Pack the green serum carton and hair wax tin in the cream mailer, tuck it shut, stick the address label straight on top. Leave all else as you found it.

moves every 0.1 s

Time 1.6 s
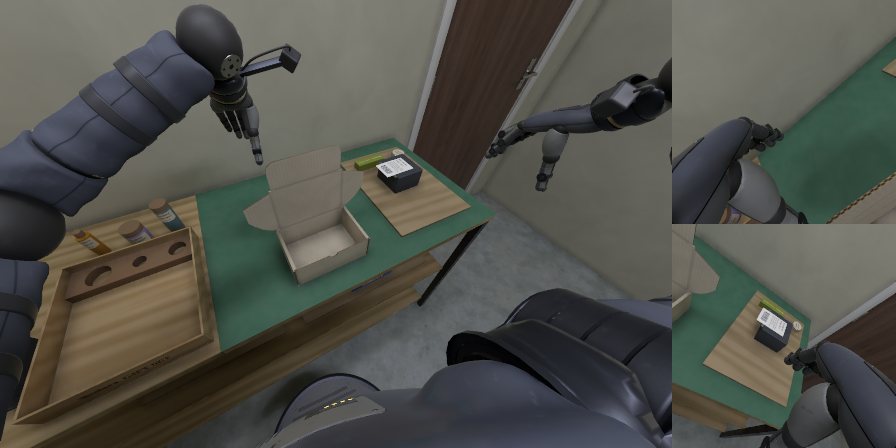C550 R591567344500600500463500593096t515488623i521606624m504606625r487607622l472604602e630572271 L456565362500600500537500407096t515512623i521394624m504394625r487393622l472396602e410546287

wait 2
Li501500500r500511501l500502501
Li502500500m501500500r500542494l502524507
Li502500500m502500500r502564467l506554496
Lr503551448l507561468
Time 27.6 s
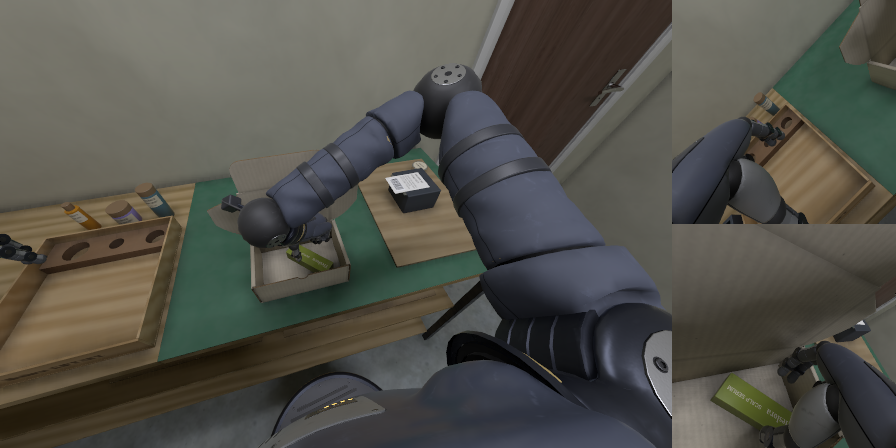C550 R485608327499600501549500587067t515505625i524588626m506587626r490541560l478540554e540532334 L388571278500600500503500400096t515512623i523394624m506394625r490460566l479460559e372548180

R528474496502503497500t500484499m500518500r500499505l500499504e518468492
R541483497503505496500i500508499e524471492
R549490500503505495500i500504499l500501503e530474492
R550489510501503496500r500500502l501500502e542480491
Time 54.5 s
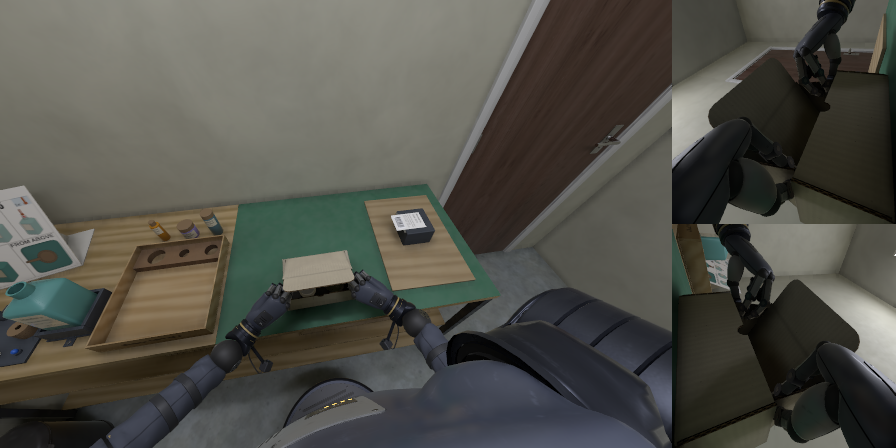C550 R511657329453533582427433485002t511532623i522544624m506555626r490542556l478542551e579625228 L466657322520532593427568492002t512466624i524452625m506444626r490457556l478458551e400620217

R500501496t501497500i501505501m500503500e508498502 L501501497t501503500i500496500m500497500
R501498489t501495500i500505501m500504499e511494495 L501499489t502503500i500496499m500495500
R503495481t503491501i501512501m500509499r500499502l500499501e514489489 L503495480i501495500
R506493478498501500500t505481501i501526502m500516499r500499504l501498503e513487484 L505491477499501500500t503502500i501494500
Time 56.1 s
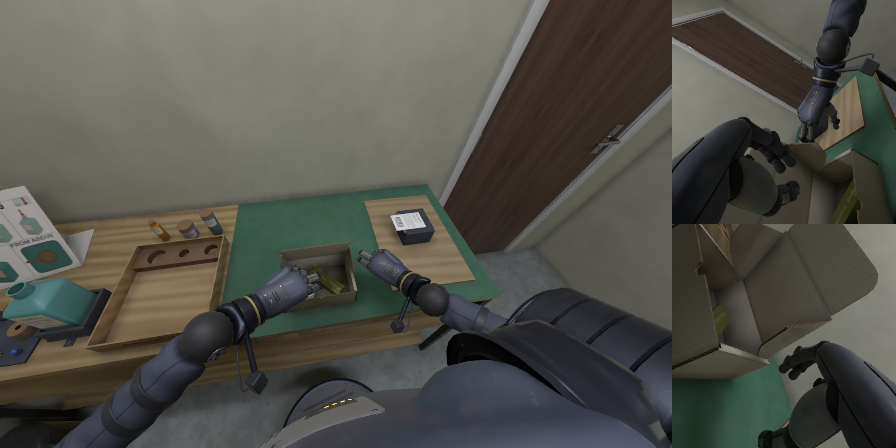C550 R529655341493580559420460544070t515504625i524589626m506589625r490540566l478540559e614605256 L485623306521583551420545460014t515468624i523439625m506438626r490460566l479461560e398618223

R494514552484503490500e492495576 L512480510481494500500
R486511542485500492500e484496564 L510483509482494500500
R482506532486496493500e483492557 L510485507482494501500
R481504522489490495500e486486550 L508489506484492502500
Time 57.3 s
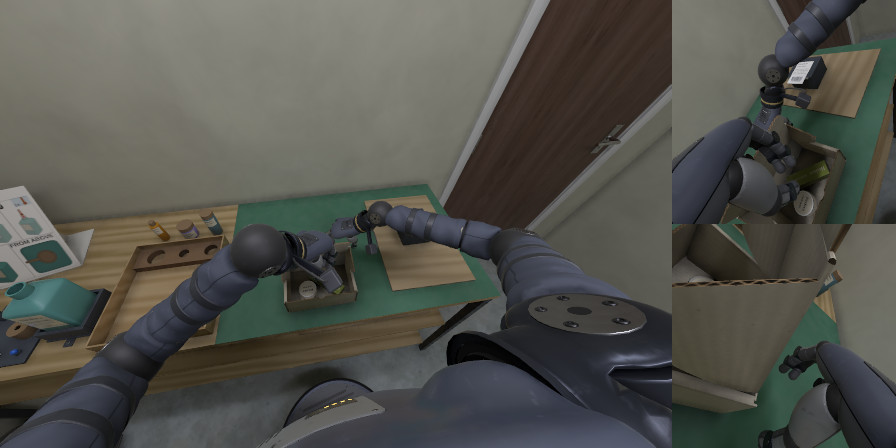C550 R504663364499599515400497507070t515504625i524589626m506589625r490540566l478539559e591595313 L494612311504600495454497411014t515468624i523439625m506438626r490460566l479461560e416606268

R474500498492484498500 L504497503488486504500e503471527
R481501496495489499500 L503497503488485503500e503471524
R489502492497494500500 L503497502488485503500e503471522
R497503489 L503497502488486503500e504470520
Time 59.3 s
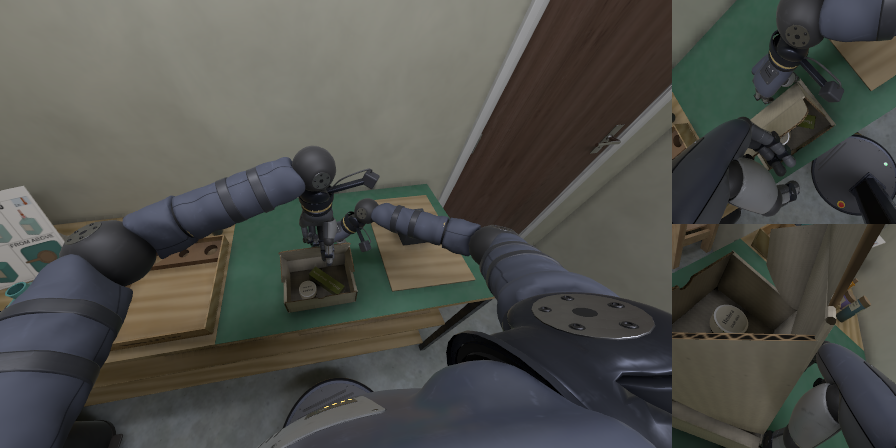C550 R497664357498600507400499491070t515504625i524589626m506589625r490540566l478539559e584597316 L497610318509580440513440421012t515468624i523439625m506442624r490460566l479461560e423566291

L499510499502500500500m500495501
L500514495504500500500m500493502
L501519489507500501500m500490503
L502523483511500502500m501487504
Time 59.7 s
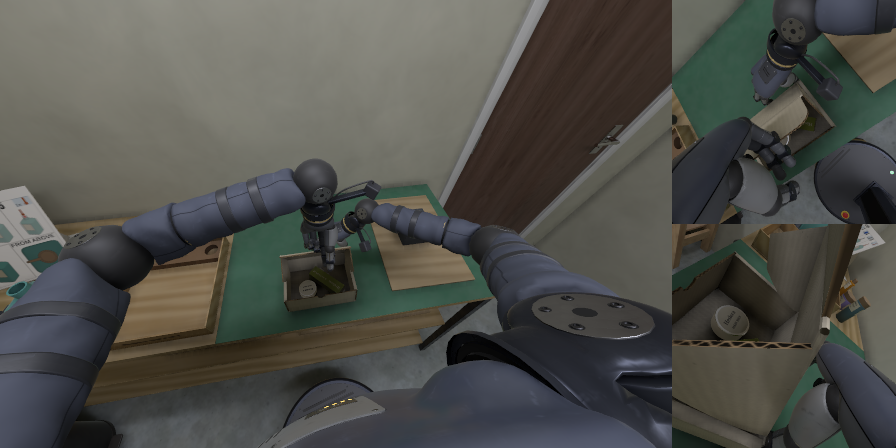C550 R497664357498600507400499491070t514504625i523590626m506589625r490540566l478539559e584597316 L498614316509584446514446417010t515468624i523439625m506448622r490460566l479461560e422568291

L502528479514500503500m501484505
R499501499500500498500i502500500 L502532477516500503500m501482505
R498499498500500492500t502500500 L502536478517500502500m501480505
R496496497500500485500t503500500i503499499 L502537481516500502500m501479505
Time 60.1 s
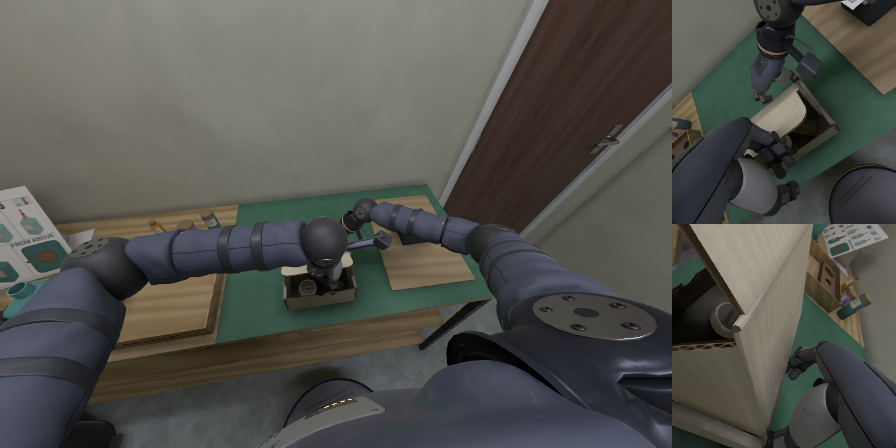C550 R497663358503600507400504492070t513505624i522590626m506589625r490540566l478539559e583596318 L499626307504595469515469406011t515468624i523439625m506444623r490460566l479461560e419573289

R495495496501502481500 L501535486515500502500m501481504
R494494497501504480500 L501532489514500502500m501487503
R494494497501505481500i502502500 L500530494513500502500m501493501
R494494497501506482500 L500529498512500501500m500497501
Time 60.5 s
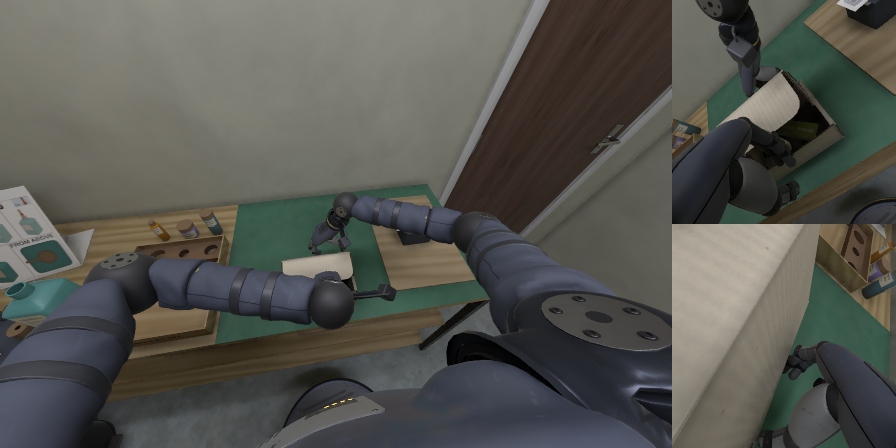C550 R496661356530595507405530498069t516505625i524588625m506589625r490540566l478539559e574593323 L500639302501600490516490402020t515468624i523439625m507427628r490460566l479461560e422580287

R495494497500508483500 L499528502511500501500m500502500
R494495496500510483500t499500500i501502500 L499527506510500501500m500504500
R494496497499512485500 L498525510509500502500m500506499
R494496497499513487500i500502500 L497522513508500501500m499506499
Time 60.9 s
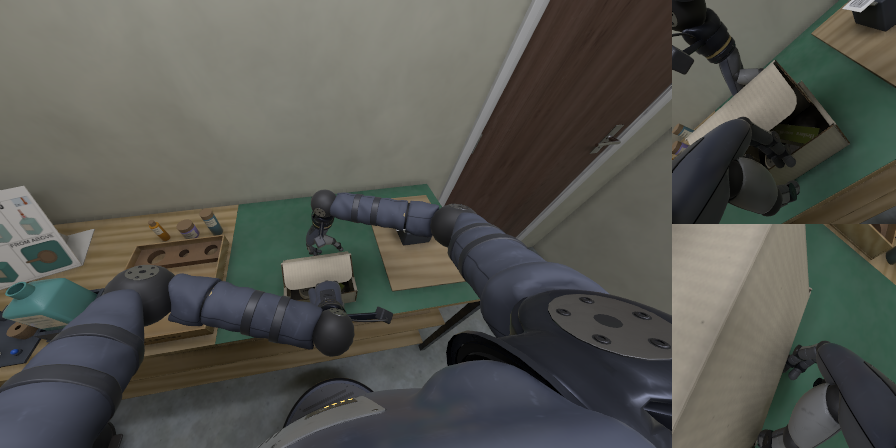C550 R495659355552585501415552511069t515505625i525589625m506589625r490540566l478539559e563592326 L499651305499600506516506402018t515468624i523439625m507431627r490460566l479461560e425587285

R496497497498514489500 L497518514506500501500m499505498
R496498497498516490500 L497514514505500501500m499505498
R497499498498517493500i500500501 L498510512503500500500
R498499498498516495500 L498507509502500500500m500502499e499506497
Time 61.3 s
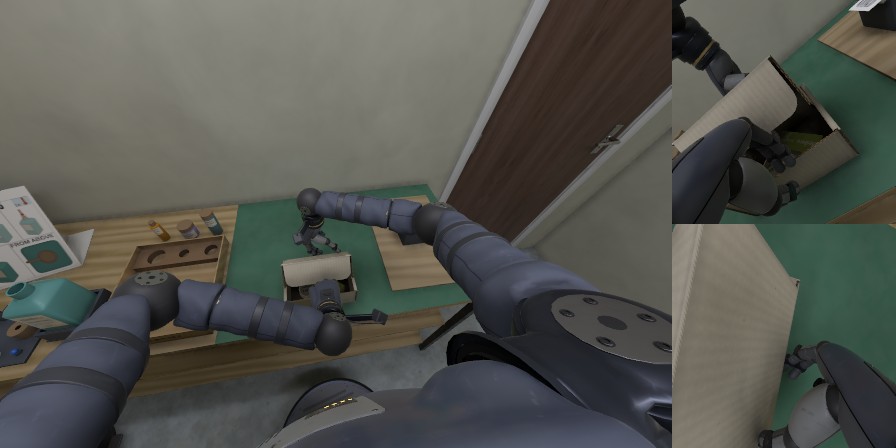C550 R494657353562577485428564527070t515504625i524591625m506589625r490540566l478539559e554591327 L498657311497599514516514402014t515468624i523439625m506438625r490460566l479461560e426589284

R499499499498510497500i499499501 L499504505m500501500e499505497
Ri499499500
Rt502501500i499502499
Rt502506500i500500499m500497500r500500499l500500499 L500501500
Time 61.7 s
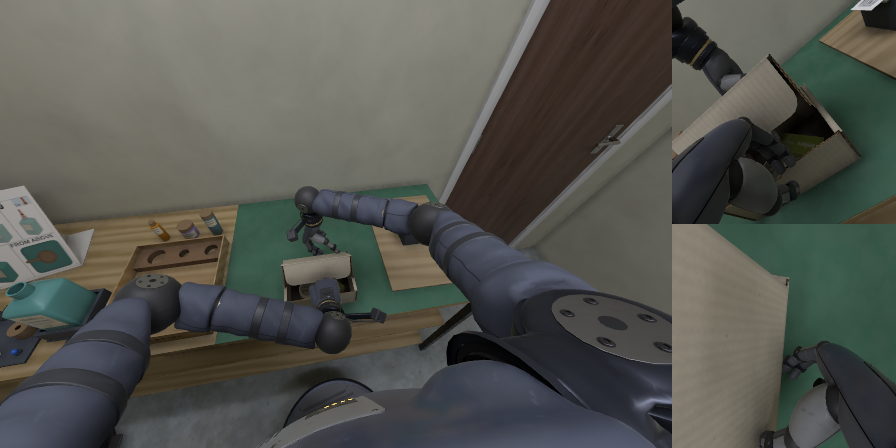C550 R493657352563575478432566532070t513505624i524590626m506589625r490540566l478539559e553591327 L498658312497599515516516403014t515468624i523439625m506439625r490460566l479461560e426590283

R501500499501501501500t502511500i500497500m500495500r500500497l501500497 L500501501500500500500
R501501498502505503500t502499500i500498500m500501500r500501500l501500500 L500501500504500500500e501509495
R502502497502510505500r500500501l500500501 L501502500509499501500m500499500e502518490
R502503497501508504500t504495500l500500502 Lm501498501
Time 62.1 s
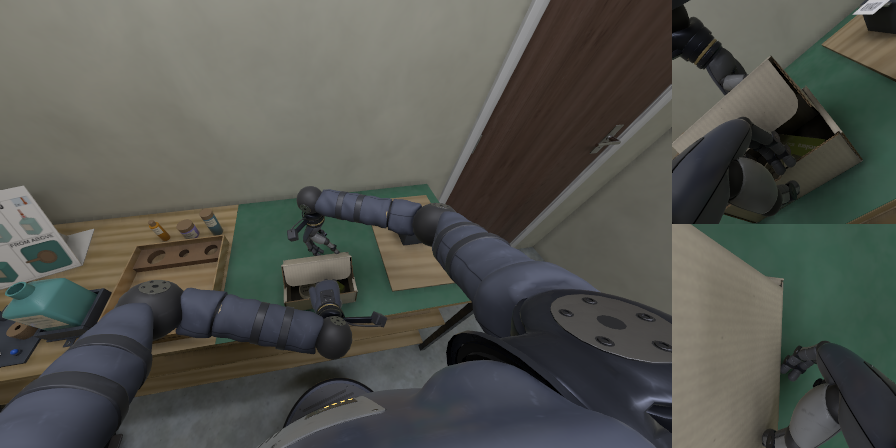C550 R494657352558578475432563538067t511506624i524589625m506588625r490540565l479539559e556592327 L498658312496598522516522404013t515468624i523439625m506440625r490460566l479461560e426594281

Rt506497500r500500501
R500501499 Lm501497501
R500500500500500500500t507499501 L500500500500500500500
Rt507499501 L500500500m500497500
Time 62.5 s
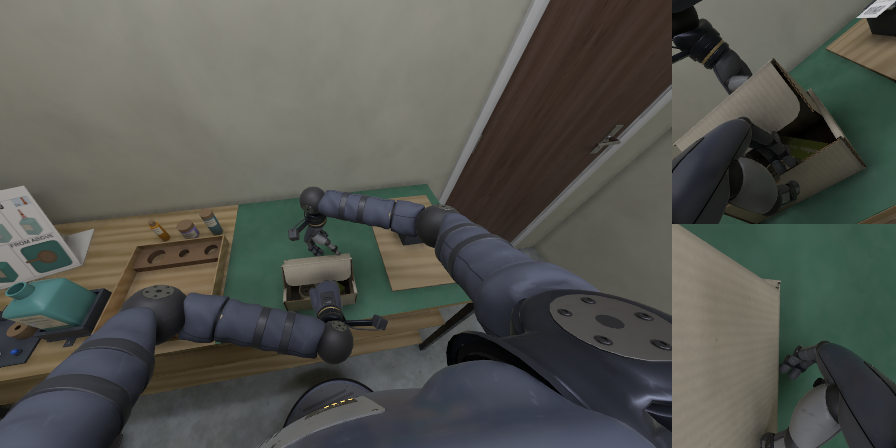C550 R494657352557578474433562540071t513503624i524589625m506589625r490540566l479539560e556592326 L498658312496597524517524404014t515468624i523439625m507439625r490460566l479461560e426595280

Rt507500501
Rt507500500
Lm500497501
Rt506501500
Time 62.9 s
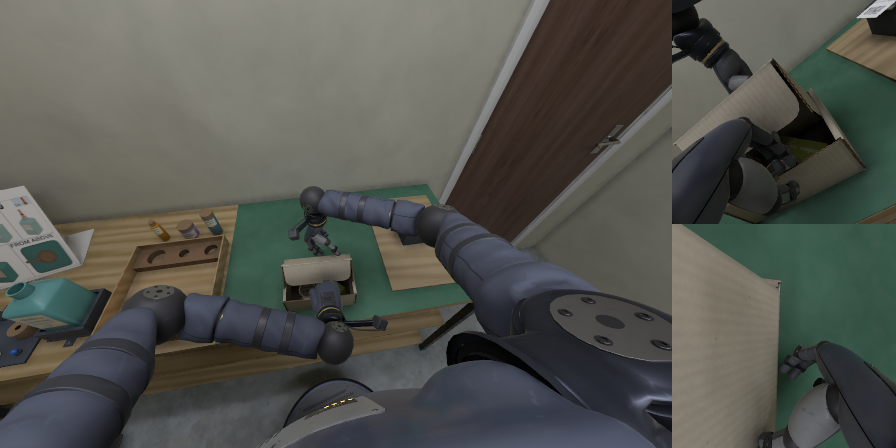C550 R494657352557578474433562540071t515503624i524589625m506589625r490540566l479539560e556592326 L498658312496597524517524404014t515468624i523439625m506438625r490460566l479461560e426595280

R499501497502503502500t506501500 L500500501502500500500
R499502493504507506500 L500499501506501501500e501507496
R501503492504508507500t506503500 L500500500509501502500e501513491
R503504493504508507500 L500501500511500502500e501517488
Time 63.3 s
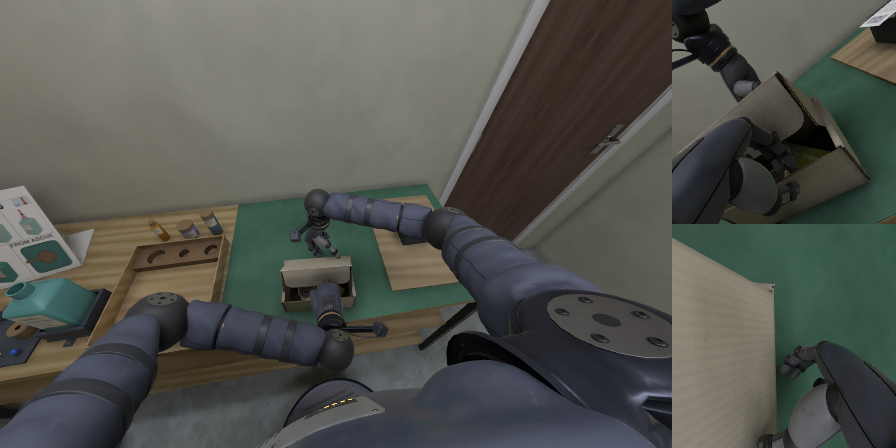C550 R494657350549583473432555548073t514501624i524589625m506589625r490540566l479539560e561594325 L498658313494594533516534407014t515468624i523439625m506438625r490460566l479461560e427598279

R503505495504507506500t507505501 L500502500511500501500e502519486
R502506495504507507500t507506501 L500502499511500502500e501519485
R502508495505506507500 L500501499510500502500e502516487
R503508495505505507500t508508501 L500500498507500501500m500498500
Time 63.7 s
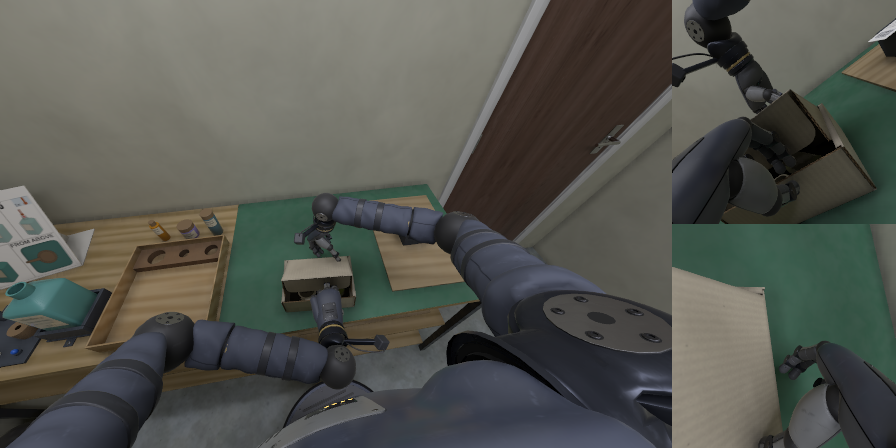C550 R494658350539589475432546557075t512499624i524589625m506589625r490540566l479539560e567595324 L498659313492588547515548414014t515468624i523439625m506439625r490460566l479461560e428606273

R503509494506504507500t509509501 L501498495502500500500e498510490
R503511494506503507500t510510501 L502494493498500500500e495511487
R503512494506502507500t511511501 L501488493494500499500m500496501e492509488
R503512495506501507500t511512501 L501481496490500498500e491506491
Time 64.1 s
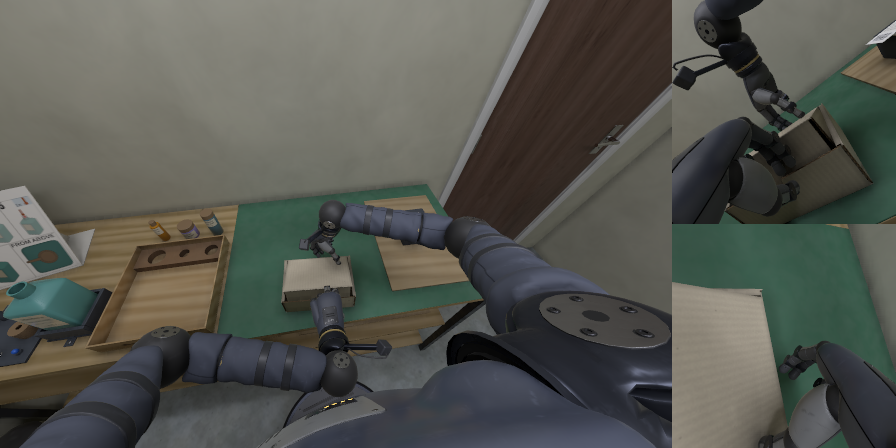C550 R494660349530593481430535562073t515501624i524589625m506589625r490540566l479539560e574597321 L498654309493591542516542411013t515468624i523439625m506440624r490460566l479461560e425611267

R502510496506501507500t511513501 L494479507487500498500m500493502e487498497
R501508497505501507500t510513501 L486481518486500498500m500495502e482488504
R500504498504500505500t506510500 L486487524487500497500m500501500e484485507
R499503498503500503500t504509500 L491496526489501497500e491488508
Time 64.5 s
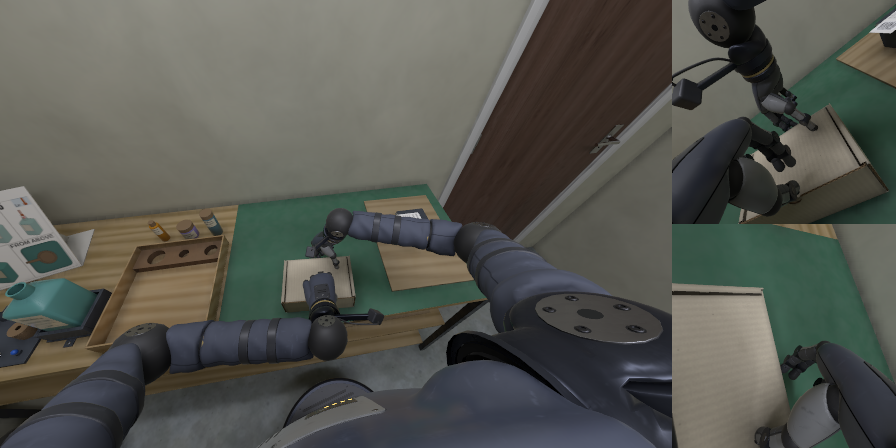C550 R494661348525596485428528564068t520506625i524589625m506589625r490540566l479539560e577598318 L494649316496597526517526405015t515468624i523439625m506436626r490460566l479461560e420607268

Rt503508500 L494506525491500498500m500503499e496493506
Rt502508500 L496515522493500499500e500496504
L498518516495500499500
R499503500500500500500t501507500 L498518509
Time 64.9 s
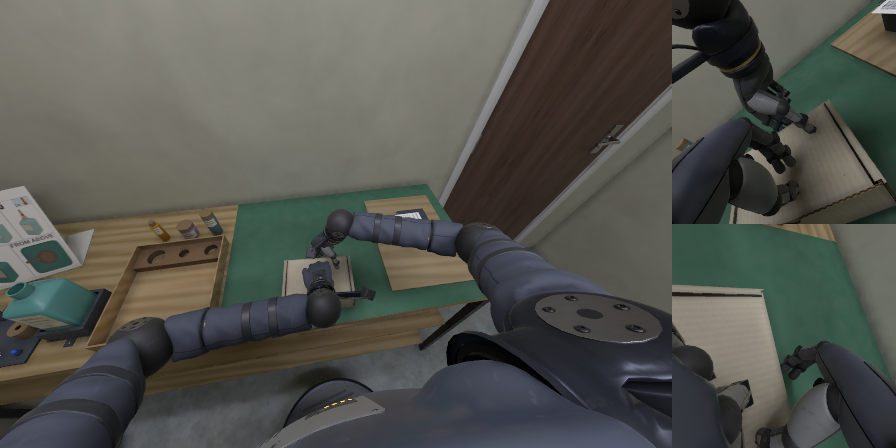C550 R494661348524596485428528564069t519505625i524589625m506589625r490540566l479539560e577598318 L493655324497599516517516403014t515468624i523439625m506438625r490460566l479461560e419605270

Rt500507500 L499515503
R499502500499500500500 L499511501
Rt500507500 L499508500
R499502502500501499500t500505500 L499509501
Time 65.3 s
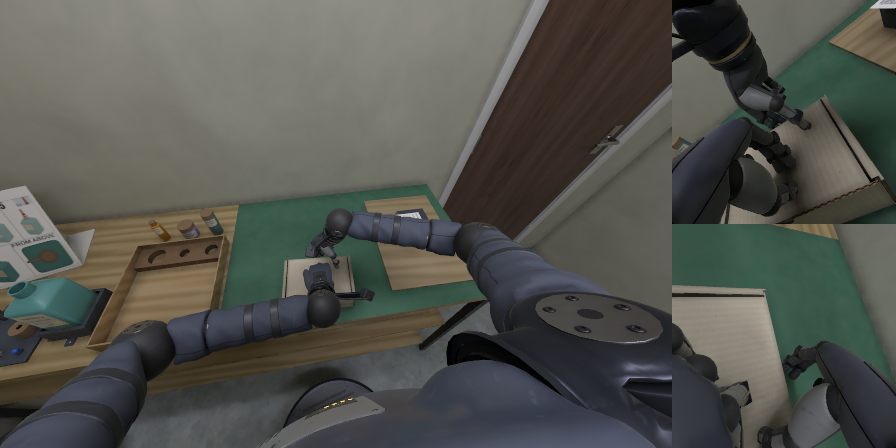C550 R494661348525596484429529564067t517507624i524589625m506589625r490540566l479539560e577598319 L493658325498599517517517403012t514466624i523439625m506438625r490460566l479461560e420606270

L498510502t501502501
R499502502500500500500t500503500 Lt502503501
Rt500502501 Lt503504501
Rt500502501
Rt499505500i500498500m500498500 L498509501t503507502i500497500m500498500
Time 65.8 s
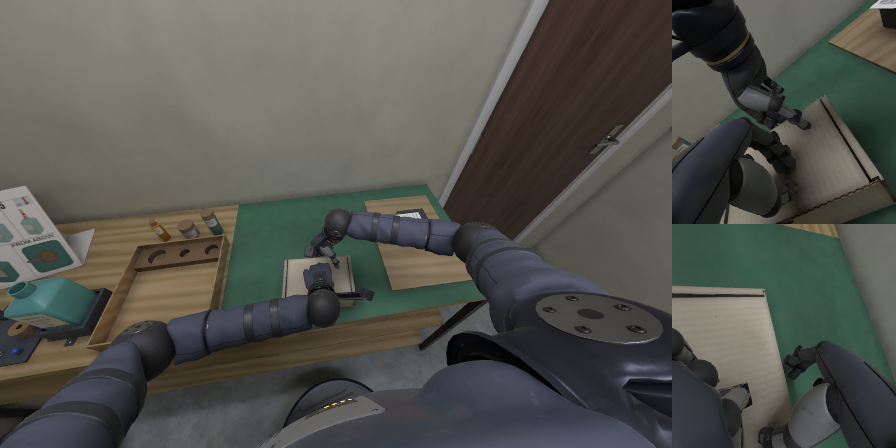C550 R494661348526595484429530564067t516507625i524589625m506589625r490540566l479539560e576598320 L493658325498599516517516403012t514466623i523439625m506438625r490460566l479461560e420606270

R501495505t499510499i500490500m500490500 L498503499500501501500t503511502i500494500m500495500
R501485508t499509499i500488500m500488500 L498494496500503501500t503512502i500495500
R505481510499498499500t500499500i500498500m500499500 L493486493501506500500t502514502
R509483510499496497500t500504500i500497500m500497500r500500499l500500499 L483481491501507500500t500505500e473486498
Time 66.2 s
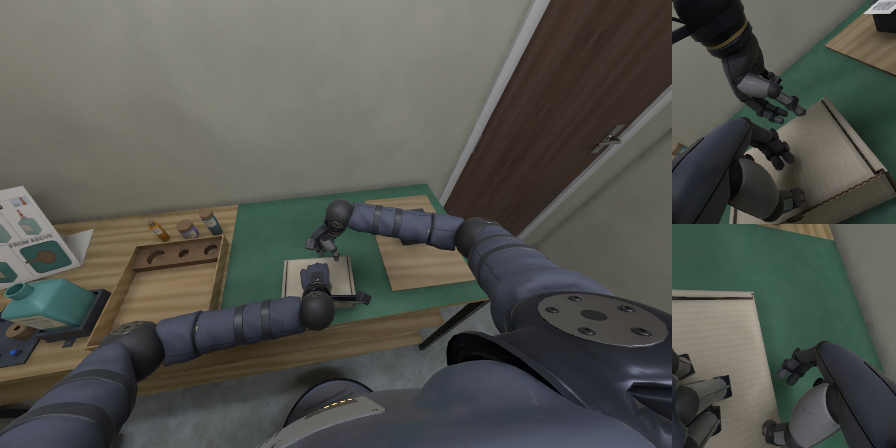C550 R496656350527595483428531562052t515513624i524581625m506582625r490540566l479539560e577595319 L490654321498599517511517402029t517478625i524433625m506433625r490460566l479461560e417605268

R517488513498493493500t500502500i500497500m500496500r499500500l501500500 L470483489500508500500t498498499e461481492
R524493517496489489500t500504500i500496500m500496500r500500499l500500499 L459488489500510500500t498495499e452479483
R528496521496488488500t500499500i500499500r500500501l500500501 L453492491500510500500e448476476
R530497522496487488500t500502500i500499500m500499500r501500500 L452492491500510500500e449473472
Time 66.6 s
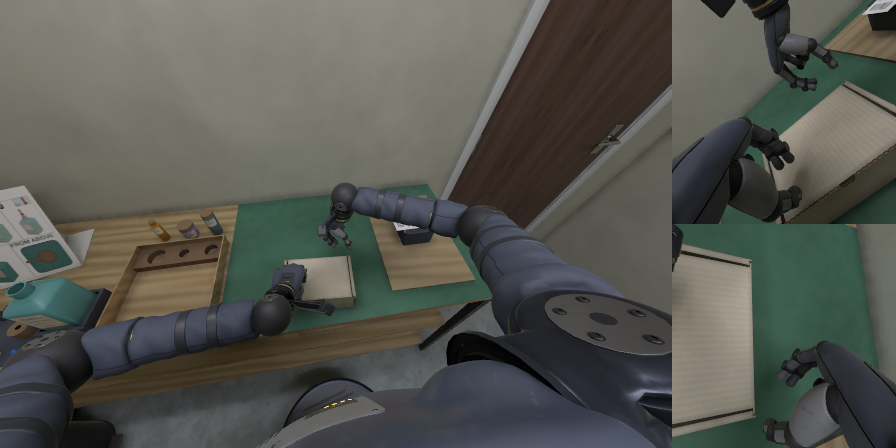C550 R507652358543589484425545549046t515516624i524577625m506578625r490540566l479539559e578590323 L473649318501599517497517402025t515474624i524433625m506433625r490460566l479461560e398596262

R532496522496487487500t499500500 L453492491500510500500e452471468
R532496521496487487500t500503500i500498500m500498500 L453492490500510500500e456469465
R531496521496487487500t501500500i500499500m501499500r499500500 L454492490500510500500
R531497521496487487500t501500500 L456492491500509500500
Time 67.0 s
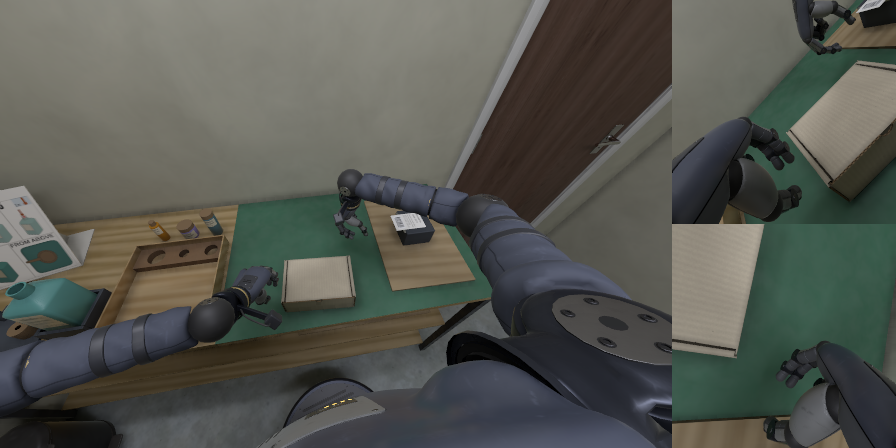C550 R521650368562578489428562531043t515518624i524576625m506576625r490540566l479539560e576585326 L453645314503598517482517403025t515474624i524433625m506433625r490460566l479461560e379583248

R532497521496487487500t500499500 L465493493500507499500
R532497521495487488500 L475496495499505499500
R532497521496487488500 L487498497499503500500
R533497521496487487500 L495499500
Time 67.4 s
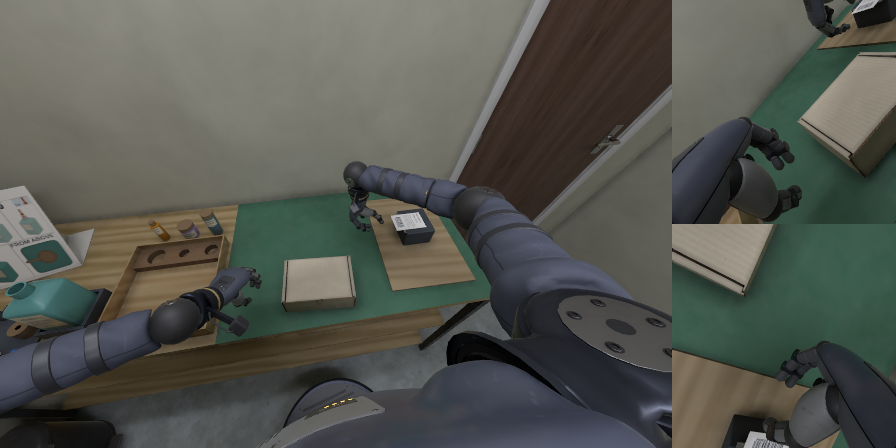C550 R536649377576564498436576514043t515517624i524576625m507576625r490540566l479539560e574582328 L444644312505599516476517404025t515474624i524433625m506433625r490460566l479461560e372576237

R530498519496487487500
R525499515496488488500
R521502512497489489500
R521507511497491491500
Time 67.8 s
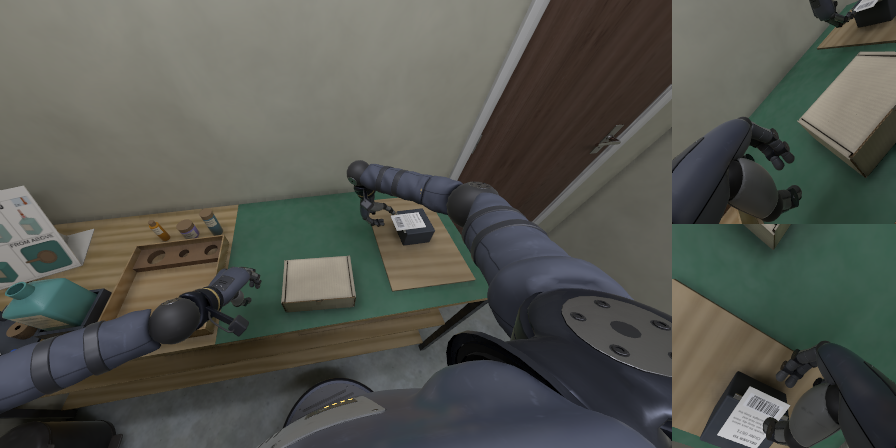C550 R547648384586550509450586499043t515517624i524576625m507576625r490540566l479539560e571580330 L444644312504599516476517404025t515474624i524433625m506433625r490460566l479461560e372576237

R519512508498492493500
R515515505498493494500
R509512502499495496500
R503505500500498498500
